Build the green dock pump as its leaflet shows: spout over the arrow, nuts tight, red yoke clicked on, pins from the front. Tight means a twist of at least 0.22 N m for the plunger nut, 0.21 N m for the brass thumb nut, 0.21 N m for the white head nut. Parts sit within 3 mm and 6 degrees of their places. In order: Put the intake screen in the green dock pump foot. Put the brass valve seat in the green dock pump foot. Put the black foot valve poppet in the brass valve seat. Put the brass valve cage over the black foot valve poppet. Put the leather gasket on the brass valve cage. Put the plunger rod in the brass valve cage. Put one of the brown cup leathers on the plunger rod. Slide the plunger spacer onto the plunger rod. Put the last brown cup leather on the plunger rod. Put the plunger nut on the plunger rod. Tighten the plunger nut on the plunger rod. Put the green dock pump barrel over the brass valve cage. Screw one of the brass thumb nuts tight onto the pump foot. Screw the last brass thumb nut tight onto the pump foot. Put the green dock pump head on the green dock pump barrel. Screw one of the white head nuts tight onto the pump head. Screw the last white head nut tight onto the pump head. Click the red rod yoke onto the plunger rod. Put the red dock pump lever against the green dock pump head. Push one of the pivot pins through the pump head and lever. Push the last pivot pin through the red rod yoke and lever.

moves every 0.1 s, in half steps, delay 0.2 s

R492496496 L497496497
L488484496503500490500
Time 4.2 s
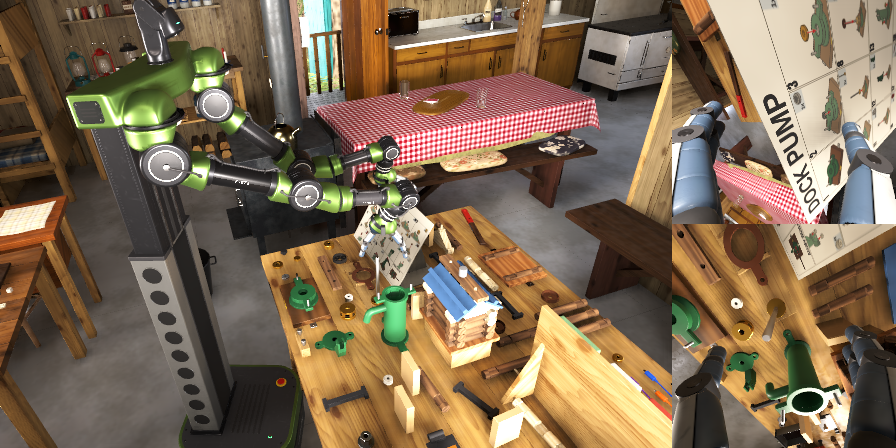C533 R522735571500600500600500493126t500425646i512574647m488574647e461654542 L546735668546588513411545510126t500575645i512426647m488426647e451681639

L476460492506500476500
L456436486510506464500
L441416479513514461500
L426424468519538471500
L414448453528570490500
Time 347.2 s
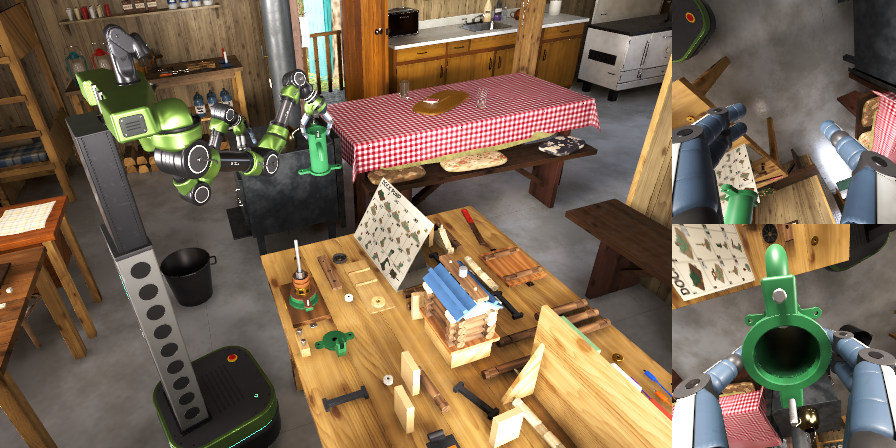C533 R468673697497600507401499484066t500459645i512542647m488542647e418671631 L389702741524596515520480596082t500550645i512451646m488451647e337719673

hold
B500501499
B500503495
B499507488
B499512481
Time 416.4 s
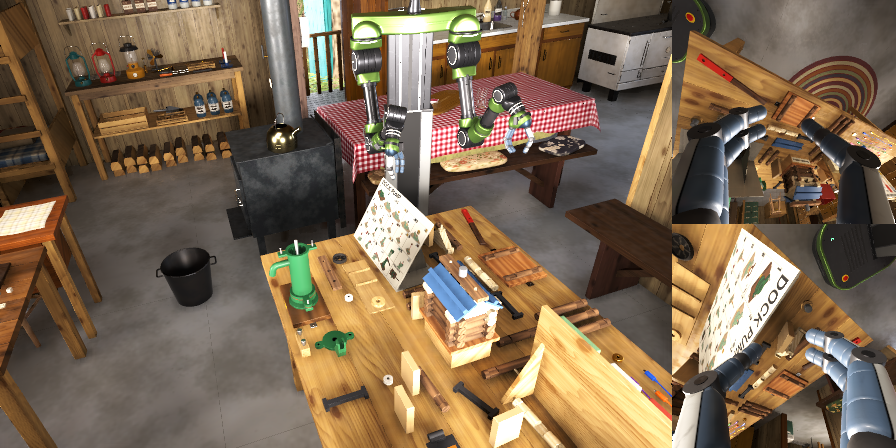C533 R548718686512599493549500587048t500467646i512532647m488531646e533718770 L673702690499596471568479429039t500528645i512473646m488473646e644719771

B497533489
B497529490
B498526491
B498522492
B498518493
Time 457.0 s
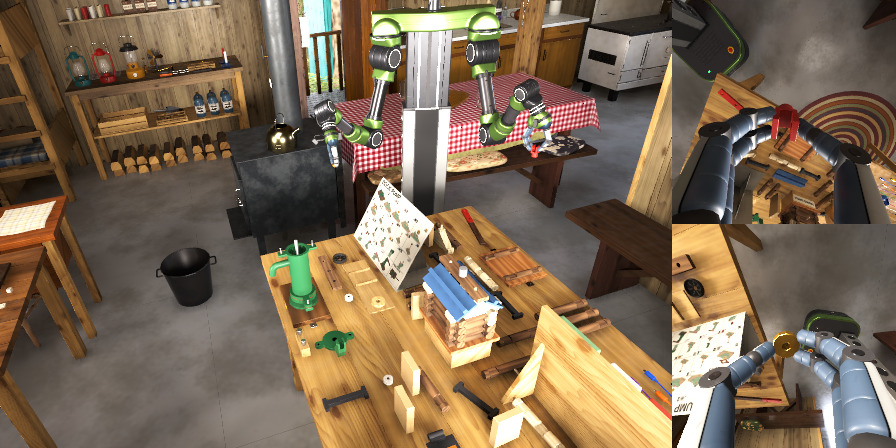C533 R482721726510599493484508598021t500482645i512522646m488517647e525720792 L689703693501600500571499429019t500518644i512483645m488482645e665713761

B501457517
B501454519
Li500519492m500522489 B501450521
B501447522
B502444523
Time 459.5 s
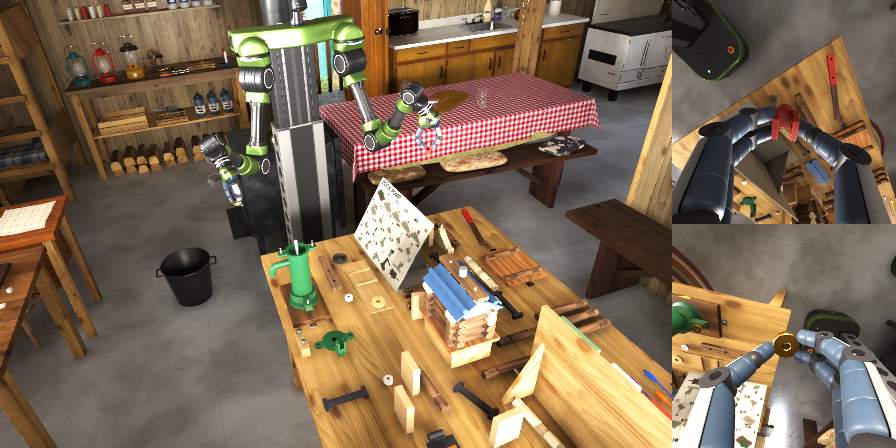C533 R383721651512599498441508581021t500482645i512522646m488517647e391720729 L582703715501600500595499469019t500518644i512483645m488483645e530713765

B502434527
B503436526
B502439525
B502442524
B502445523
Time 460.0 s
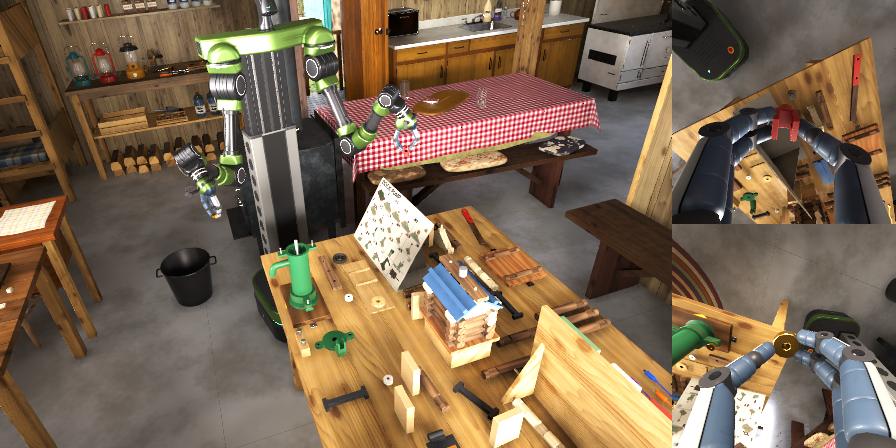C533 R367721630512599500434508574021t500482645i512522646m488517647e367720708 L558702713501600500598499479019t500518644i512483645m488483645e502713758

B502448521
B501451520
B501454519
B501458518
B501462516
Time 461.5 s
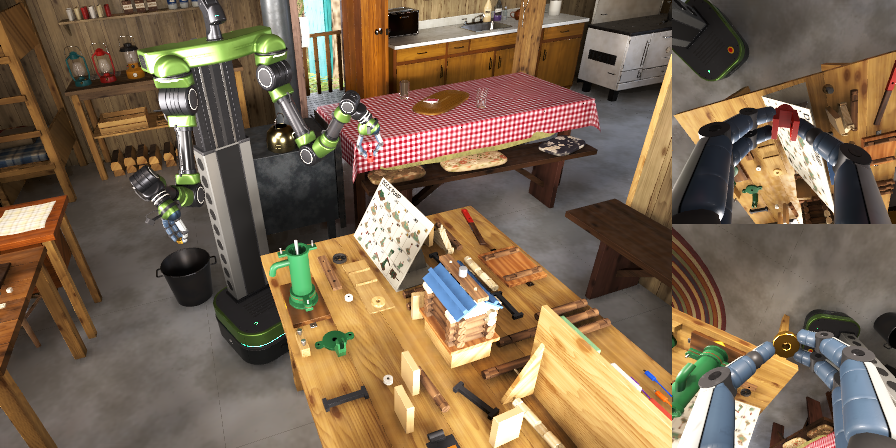C533 R345721591512599502422508563021t500482645i512522646m488517647e333720670 L521702705501600501600499495019t500518644i512483645m488483645e458713740

B498488515
B496482523
B495475530
B494469537
B493463544
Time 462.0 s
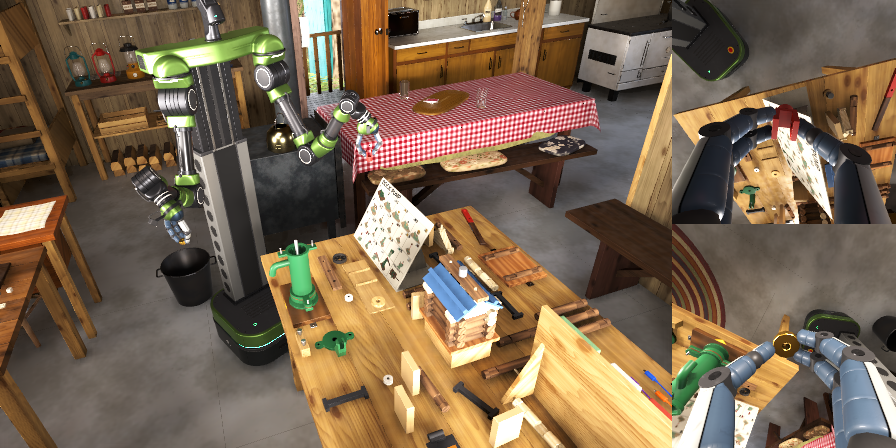C533 R349721589511599502420508559021t500482645i512522646m488517647e332720666 L519703710501600501600499499019t500518644i512483645m488483645e455713741

B492458551
B492453557
B491449563
B491444568
B490440573
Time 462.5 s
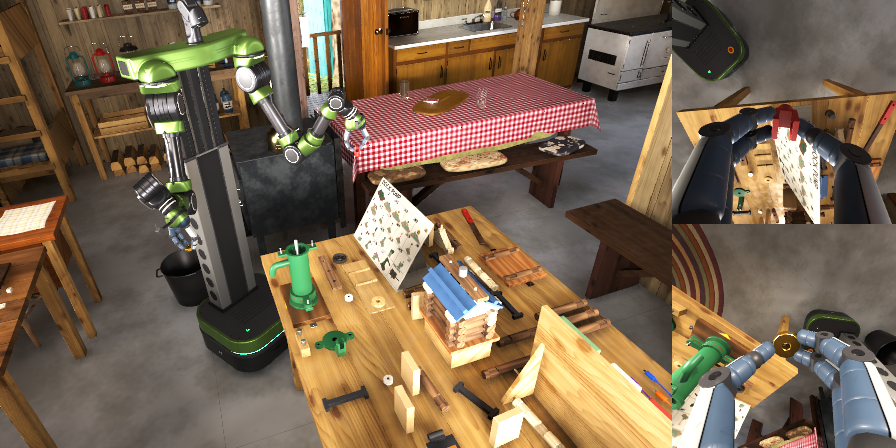C533 R359721576511599504410508543021t500482645i512522646m488517647e329720647 L504703727501600501598499517019t500518644i512483645m488483645e432713746

B490436577
B490434580
B490431583
B490430586
B489428587
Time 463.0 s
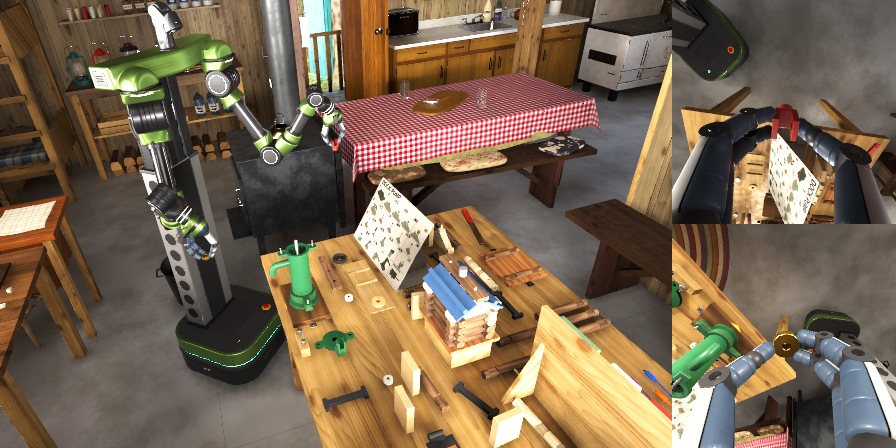C533 R376721563510599507402508520021t500482645i512522646m488517647e330720627 L480703745501600501591499541019t500518644i512483645m488483645e409713747

B489427588
B489427588
B490428588
B490429586
B490430584
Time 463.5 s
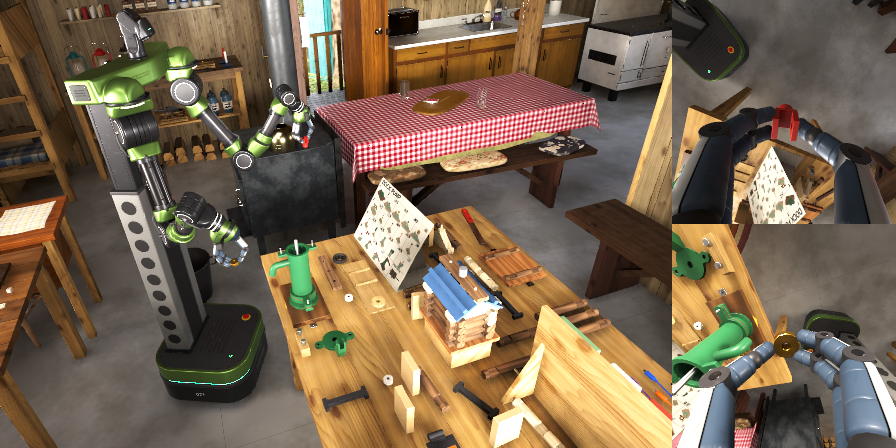C533 R402721554507599509401508489021t500482645i512522646m488517647e338720600 L445703758500600501574499567019t500518644i512483645m488483645e376713738

B490432582
B490435579
Lt500476489m500521490 B490439575
B490442570
B491446566
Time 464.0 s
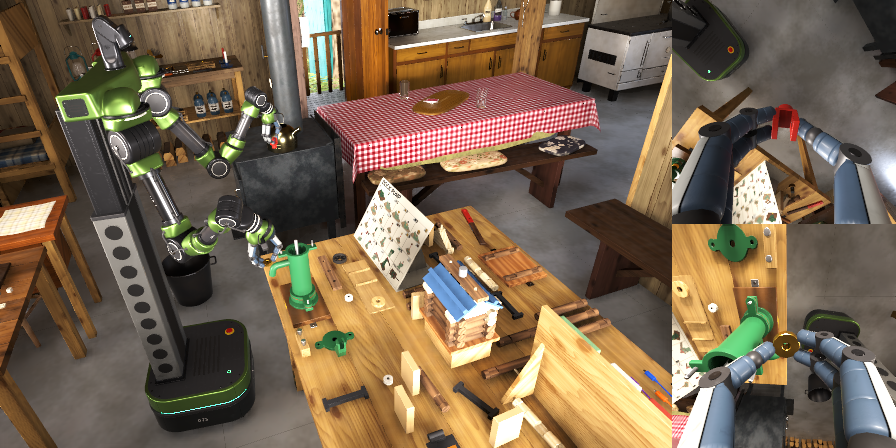C533 R429721552504599511409508460021t500482645i512522646m488517647e354720577 L409702760500600501551499586019t500518644i512483645m488483645e350713721

B492451561
B492456554
B493461547
B494466541
B495472534
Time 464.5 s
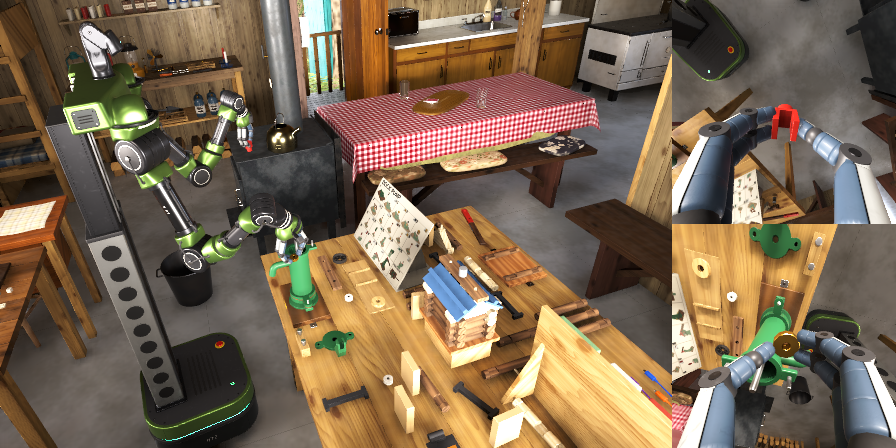C533 R449721557501599512420508440021t500482645i512522646m488517647e371720564 L382702754500600502530499596019t500518644i512483645m488483645e333713703

B495478527
B496485519
B498491512
hold
hold
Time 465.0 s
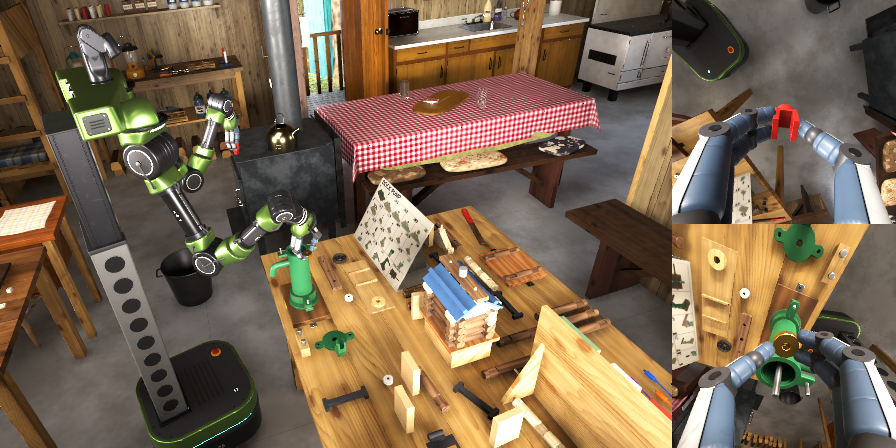C533 R459721560500599512428508431021t500482645i512522646m488517647e380720559 L369702749499600502518499598019t500518644i512483645m488483645e326713692

hold
hold
hold
hold
hold
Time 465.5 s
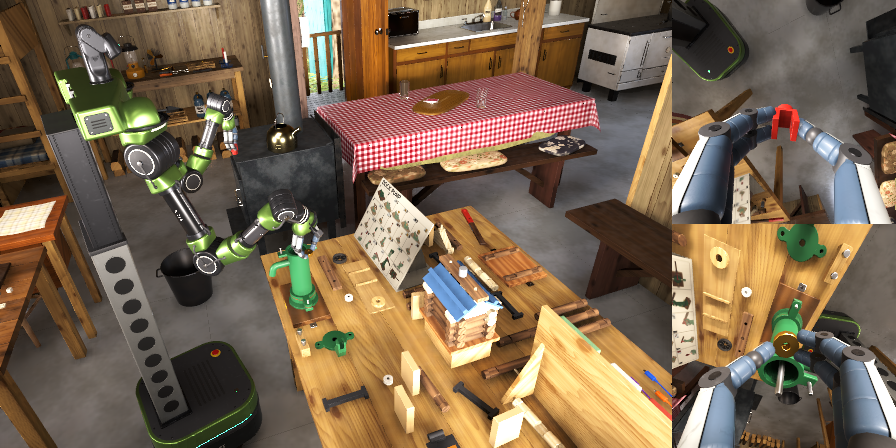C533 R459721562500599512428508431021t500482645i512522646m488517647e380720559 L368703750499600501518499598019t500518644i512483645m488483645e326713691

hold
hold
R497534497501494502500
R497572491501488504500
R493618486503482509500
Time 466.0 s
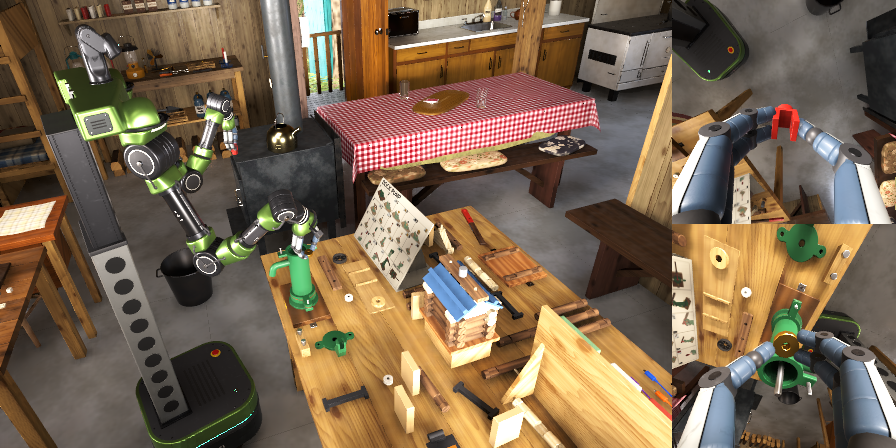C533 R459721561500599512428508431021t500482645i512522646m488517647e380720559 L368703749499600501518499598019t500518644i512483645m488483645e326713691

R490644485504478511500
R481652490500476511500
R476644498497474510500
R472620506494476507500
R474594512491478503500
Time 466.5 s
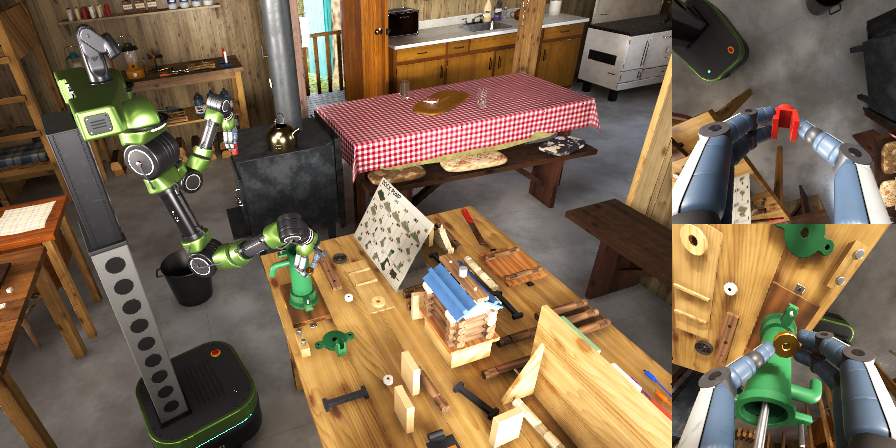C533 R458744559492599513437505422021t500482645i512522646m488517647e373722560 L368703749499600501518499598019t500518644i512483645m488483645e326713691

R480560510
R488532507
hold
hold
hold
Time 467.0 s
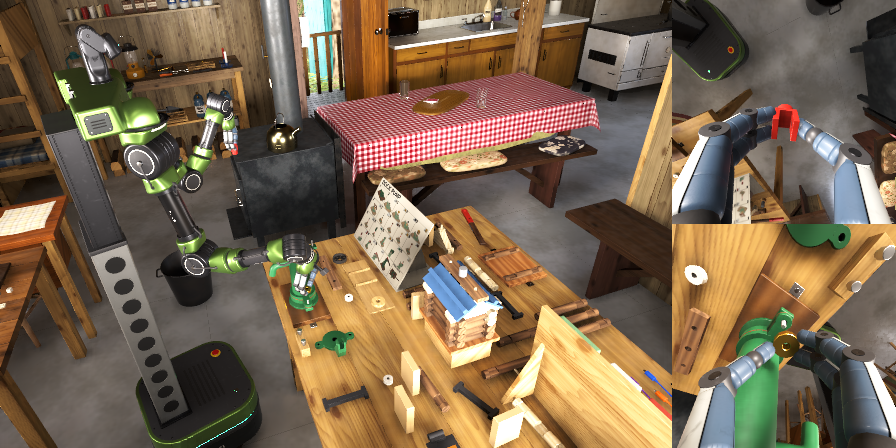C533 R454759561488599507446500416021t500482645i512522646m488517647e369723561 L368703749499600501518499598019t500518644i512483645m488483645e326713691

hold
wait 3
R493514503504500492500
R489530506507500485500
R488542507508500482500
R489540504
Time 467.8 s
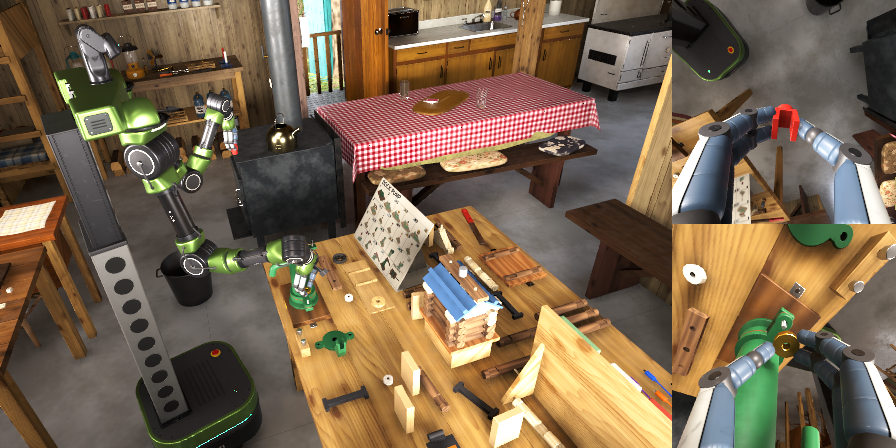C533 R454761561490599508447501415021t500482645i512522646m488517647e368723562 L368703749499600501518499598019t500518644i512483645m488483645e326713691

R494534502
R496526501
R500518500
hold
hold
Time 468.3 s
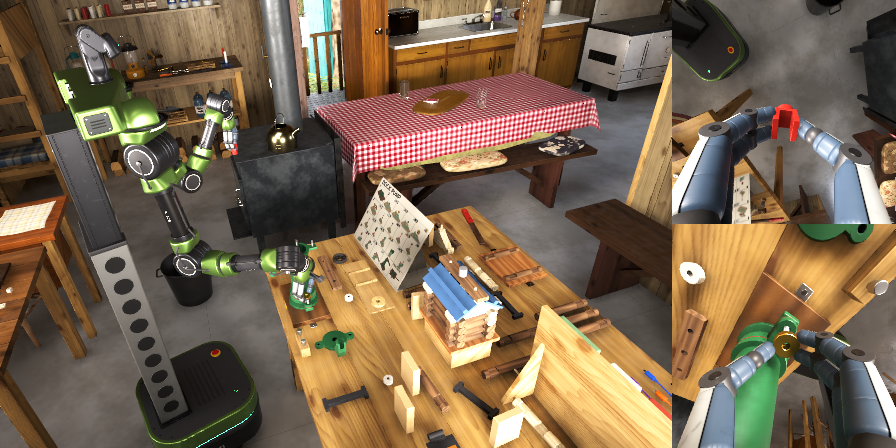C533 R453768562497599511447508416021t500482645i512522646m488517647e362724563 L368703749499600501518499598019t500518644i512483645m488483645e326713691

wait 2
R496500500
R496506500499500498500
R498510501
R498512501
R497514499
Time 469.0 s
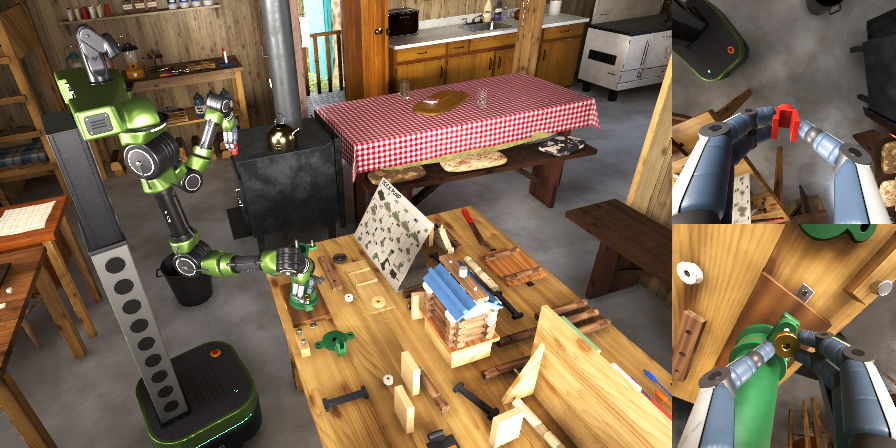C533 R453769562497599511447508416021t500482645i512522646m488517647e362724563 L368703749499600501518499598019t500518644i512483645m488483645e326713691

R497496499t500504499
hold
hold
hold
hold
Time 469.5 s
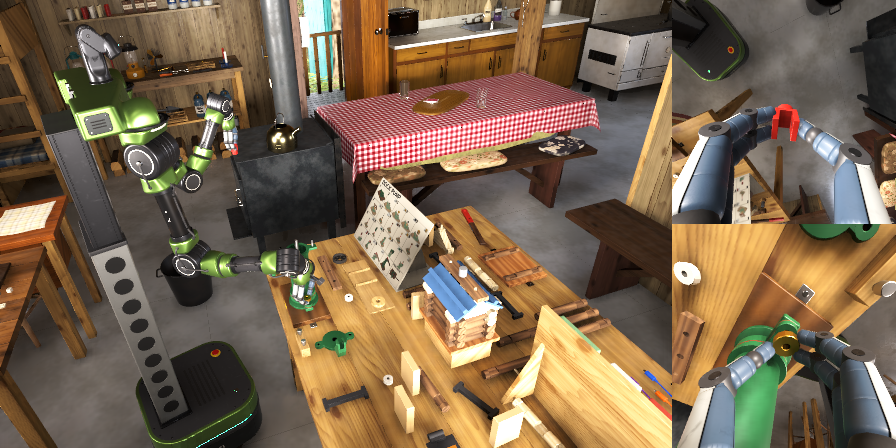C533 R453770562498599511447508416021t500482645i512522646m488517646e362724563 L368703749499600501518499598019t500518644i512483645m488483645e326713691

hold
R498500501
R498502501
Rt500503499
R498502501
R500500500m500498500
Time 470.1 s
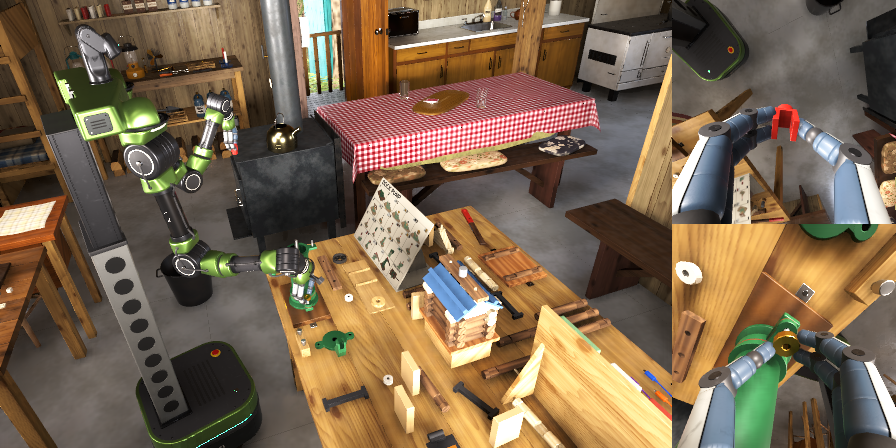C533 R453770562498599511447508416021t500482645i512523646m488517646e362724563 L368703749499600501518499598019t500518644i512483645m488483645e326713691

hold
R501500497
hold
R499500496
R497498497t500502499
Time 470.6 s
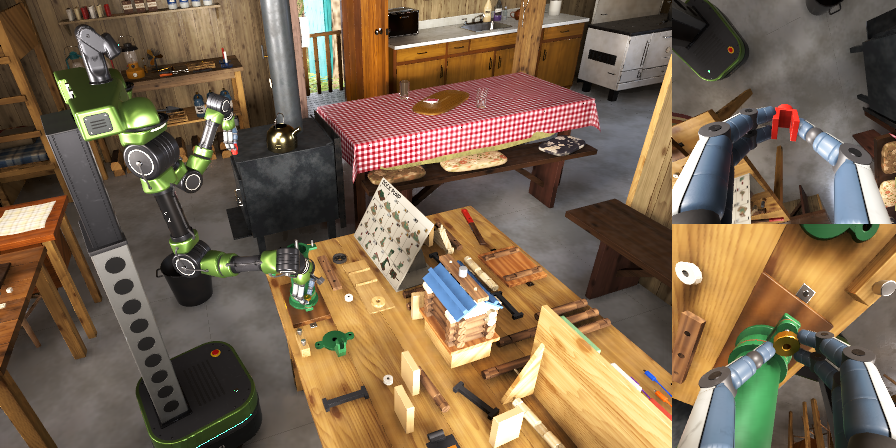C533 R453770562498599511447508416021t500482645i512523646m488517647e362724563 L368703749499600501518499598019t500518644i512483645m488483645e326713691

R495498498
hold
R496500500
R496500501t500504499i500497499m500497499
R498500501i500496499
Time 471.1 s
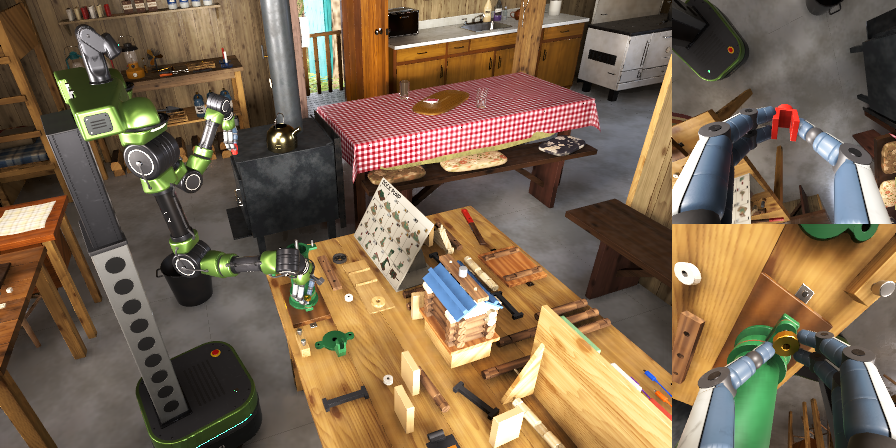C533 R453770562498599511447508416021t500481645i512523646m488517647e362724563 L368703749499600501518499598019t500518644i512483645m488483645e326713691

hold
hold
hold
hold
R500500500i500497499
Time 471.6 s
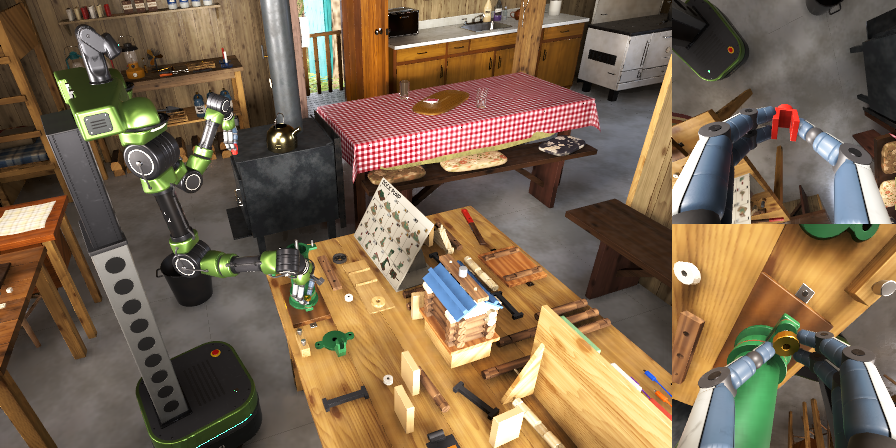C533 R453770562498599511447508416021t500482645i512522646m488517647e361724563 L368703749499600501518499598019t500518644i512483645m488483645e326713691

R500504500
R499508498t500503499
R497510499502498499500
R497512499
R497512499
R497510499
